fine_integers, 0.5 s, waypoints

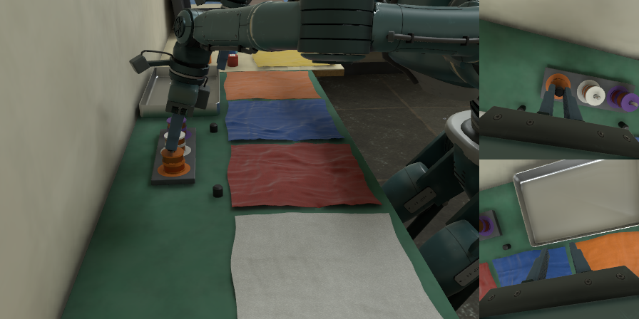R 477 -280 113, 26 0 -97, 1 -100 0, 40. L 571 101 73, 27 2 -96, 1 -100 -1, 17. Base. Camera 476 939 449, -3 -89 -45, -100 4 -1
47684,-27977,11313,-31118,-91,-4035,4001,57075,10087,7342,-30979,-65,-4182,1703,0,0,0

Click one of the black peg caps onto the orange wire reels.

47715,-27951,11282,-31103,-138,-4156,4001,57081,10089,7994,-30982,-64,-4184,12,-59,22,0
